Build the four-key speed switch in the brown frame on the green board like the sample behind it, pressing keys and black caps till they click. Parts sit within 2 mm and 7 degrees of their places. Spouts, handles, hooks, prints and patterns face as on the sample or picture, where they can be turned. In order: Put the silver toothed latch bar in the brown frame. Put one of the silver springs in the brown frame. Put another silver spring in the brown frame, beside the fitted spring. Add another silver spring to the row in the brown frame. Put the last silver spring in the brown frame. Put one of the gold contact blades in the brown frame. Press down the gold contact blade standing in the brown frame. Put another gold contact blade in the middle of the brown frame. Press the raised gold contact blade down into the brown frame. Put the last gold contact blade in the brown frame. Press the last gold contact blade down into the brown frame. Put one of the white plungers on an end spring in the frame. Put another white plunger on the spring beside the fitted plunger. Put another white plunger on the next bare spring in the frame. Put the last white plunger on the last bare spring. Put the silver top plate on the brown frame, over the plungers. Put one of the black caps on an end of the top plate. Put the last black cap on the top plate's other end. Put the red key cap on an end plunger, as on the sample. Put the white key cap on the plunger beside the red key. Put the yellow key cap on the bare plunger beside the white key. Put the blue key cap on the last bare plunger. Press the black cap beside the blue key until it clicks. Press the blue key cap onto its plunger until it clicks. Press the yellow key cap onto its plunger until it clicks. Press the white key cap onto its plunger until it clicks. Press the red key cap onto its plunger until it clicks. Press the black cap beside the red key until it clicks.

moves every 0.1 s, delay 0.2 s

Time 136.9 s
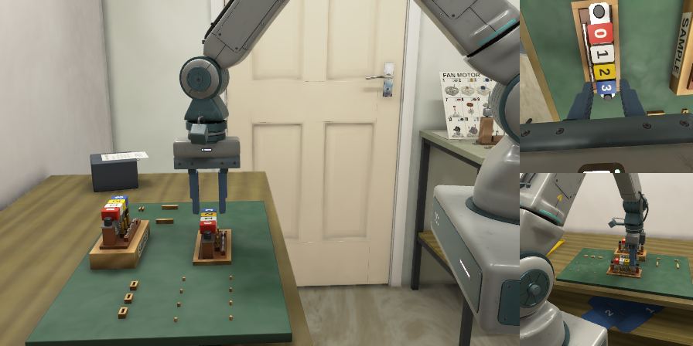C514 R477573460501600500400501494035e537452449

R500499500
R500493500
R500487502
R500491511
R499499520
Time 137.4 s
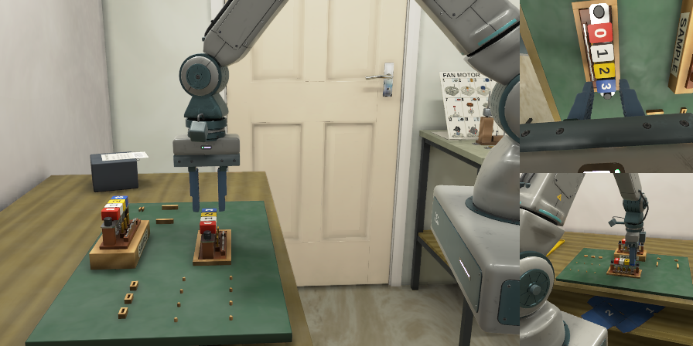C514 R477572460501600500400501494034e538451449

R499503516
hold
R500500500
R500500500500500500466
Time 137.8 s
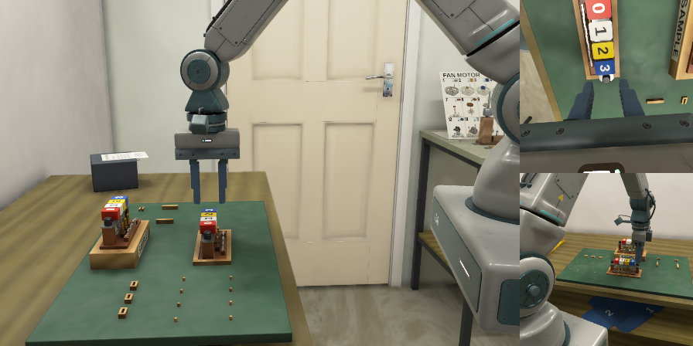C514 R476571466501600500400501494034e539451452

hold
hold
hold
R500501500
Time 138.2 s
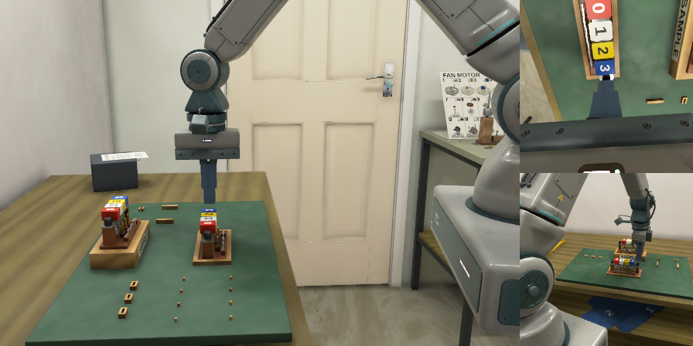C514 R476571466501600500400501494000e539451452

R500509500
R501516500
R501518500
R502515500
R502515500
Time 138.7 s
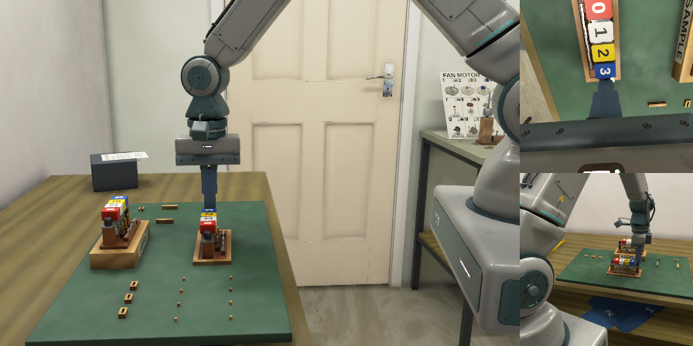C514 R477574466501600500400501494000e537453452

hold
hold
hold
R501501500
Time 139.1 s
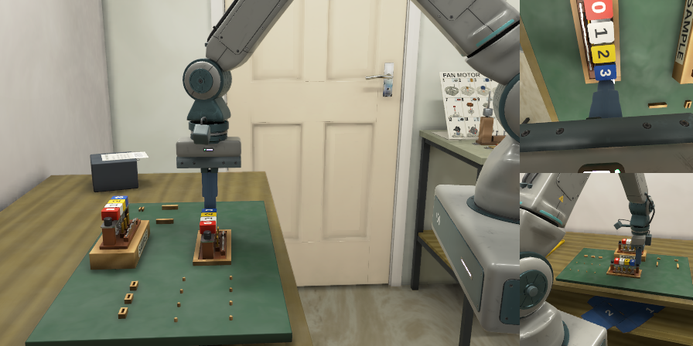C514 R477574466500600500400500494000e537453453

R500490498
R500488489
R501492479
R501503484
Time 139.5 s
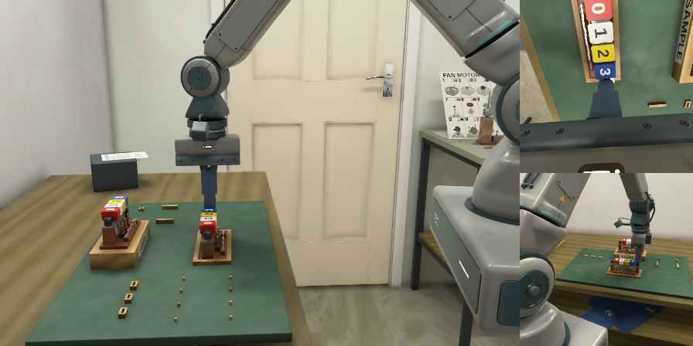C514 R477573466501600500400501494000e538453452

R500508494
R502512500
R502513500
R501505500
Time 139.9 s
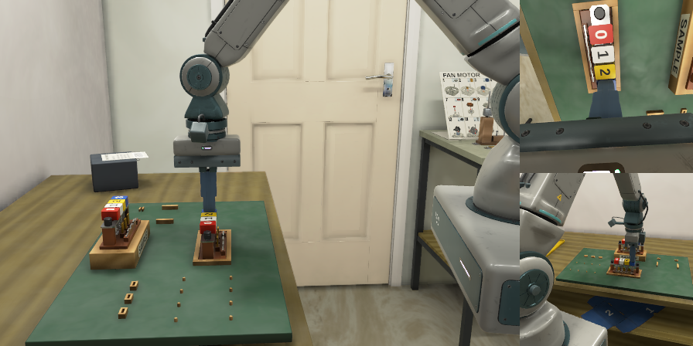C514 R477573460500600500400500494000e538451449

R501496499
R501495490
R502496481
R501503485
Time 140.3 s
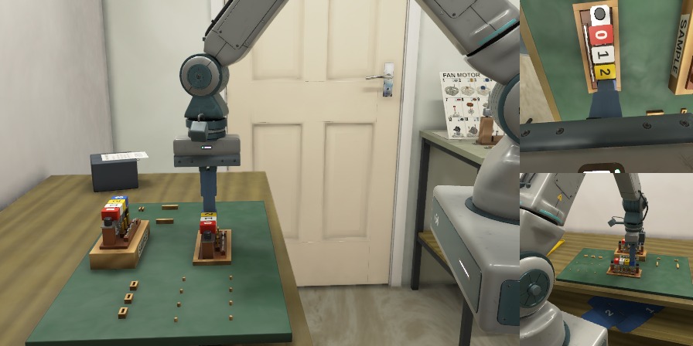C514 R477572460501600500400501494000e538451449

R500508495
R501512500
R501513500
R501505500
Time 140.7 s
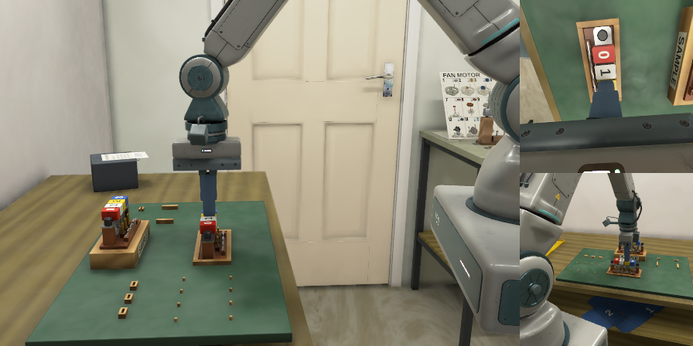C514 R477573454501600500400501494000e538451447

R500496499
R500495490
R501496482
R502503485
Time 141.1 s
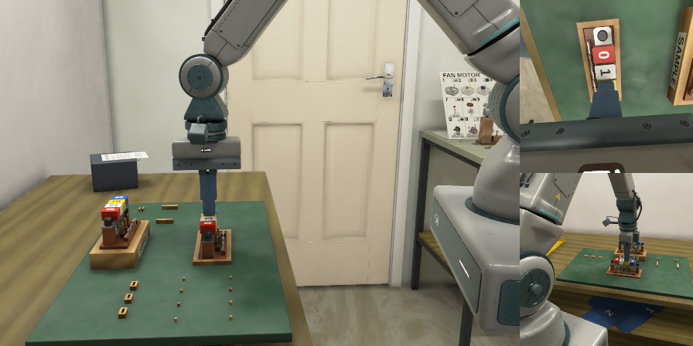C514 R477572454501600500400501494000e539451447

R501508495e495502495
R501512500e493505497
R501513500
R500505500
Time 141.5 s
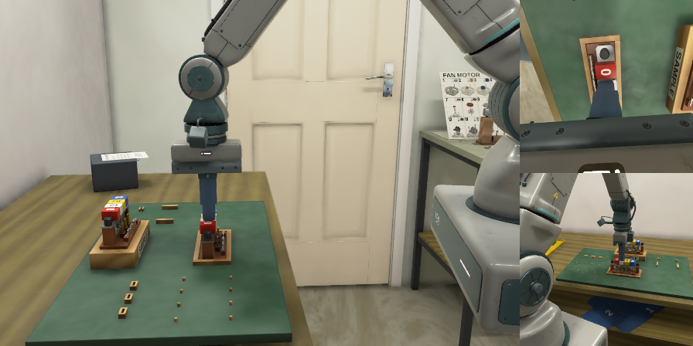C514 R478572449500600500400501494000e538450444

R500496499
R500495490
R501496482
R501503486
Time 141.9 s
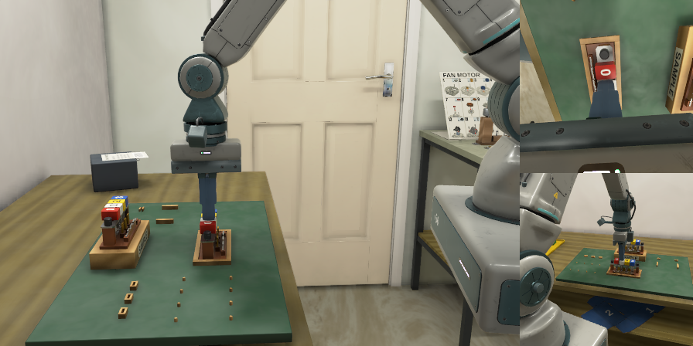C514 R478572448501600500400501494000e538450443

R501508495
R501512500
R502513500
R501505500
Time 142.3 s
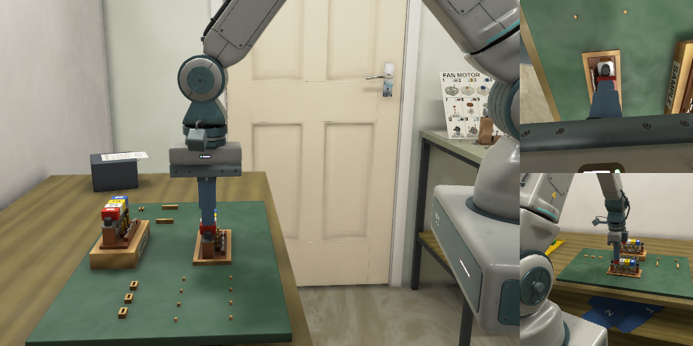C514 R478572444500600500400500494000e538450441

R501496498
R501495489
R502497480
R501506484
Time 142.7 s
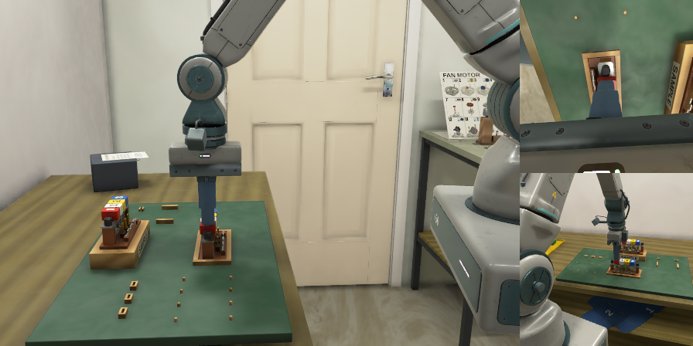C514 R478572443501600500400501494000e539449441

R500514494
R501517500
R502515501
R502516501
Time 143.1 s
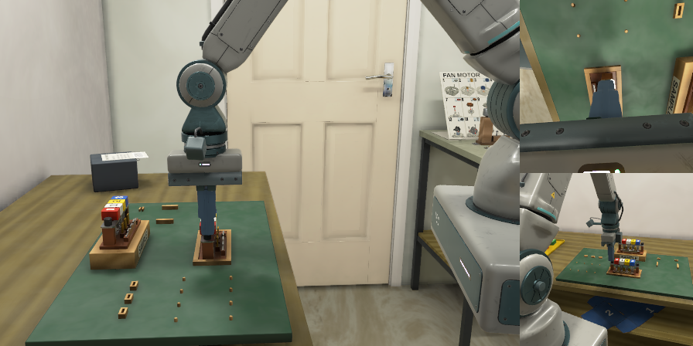C514 R478574437501600500400501494000e537450438

hold
hold
R501505500
R501495500
R500485500
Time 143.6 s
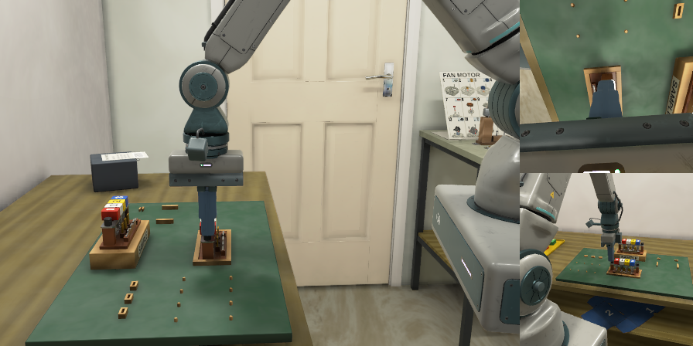C514 R478574437499600501400499494000e537450438

R500476503
R499470515
R498468530
R496474544
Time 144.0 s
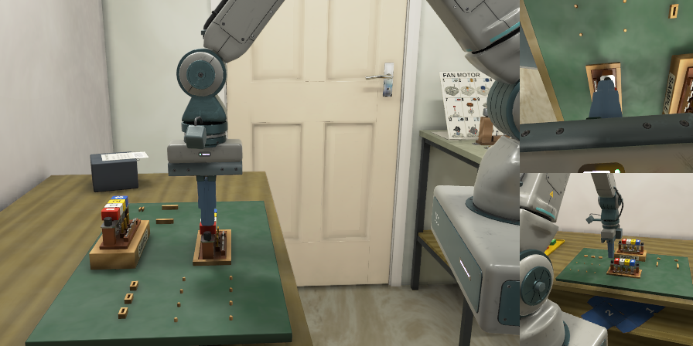C514 R478569438501600500400501494000e540448438

R496484549500500500540
R496492541500500500540
R498495528500500500540e499502508
R499498514500500500540
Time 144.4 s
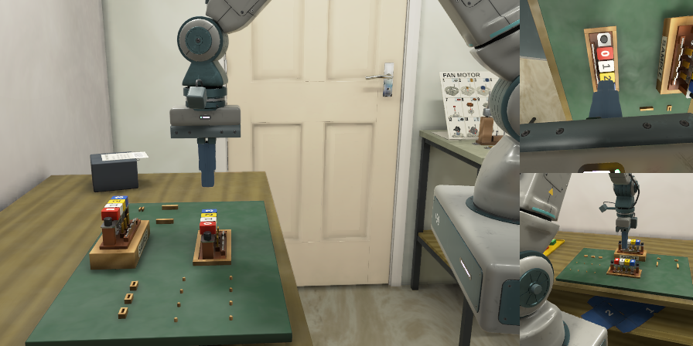C514 R477558454501600500400501494003e546445445

R500500504500500500537
R500500501
hold
hold
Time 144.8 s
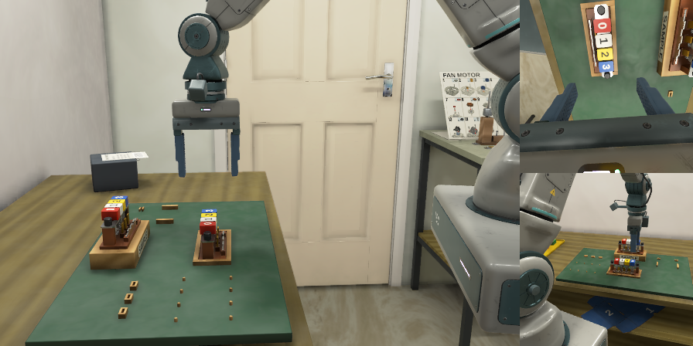C514 R477557462501600500400501494080e545445448

hold
hold
hold
hold
